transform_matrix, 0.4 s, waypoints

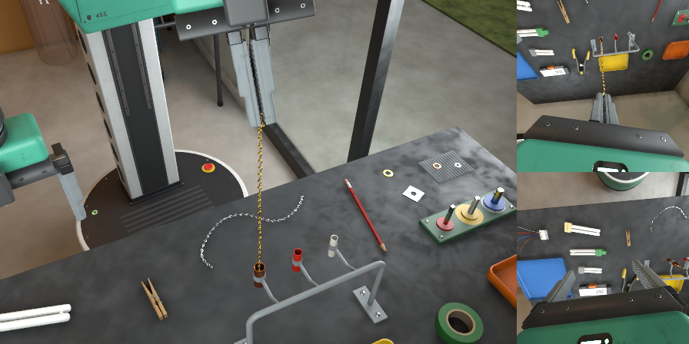R 651 -316 253, 0 0 -100, 0 100 0, 110. L 754 -83 386, 42 -5 -91, 36 92 12, 3. Camera 1039 -256 637, -61 37 -70, 51 86 0
right matrix: -1.000 0.001 -0.002 0.651 0.001 1.000 0.001 -0.316 0.002 0.001 -1.000 0.253; gripper: 0.110
left matrix: -0.832 0.361 0.422 0.754 0.378 0.925 -0.047 -0.083 -0.407 0.120 -0.905 0.386; gripper: 0.003

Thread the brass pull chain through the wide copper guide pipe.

right matrix: -1.000 0.001 -0.001 0.651 0.001 1.000 0.000 -0.316 0.001 0.000 -1.000 0.253
left matrix: -0.832 0.361 0.421 0.754 0.377 0.925 -0.048 -0.082 -0.407 0.119 -0.906 0.326; gripper: 0.000
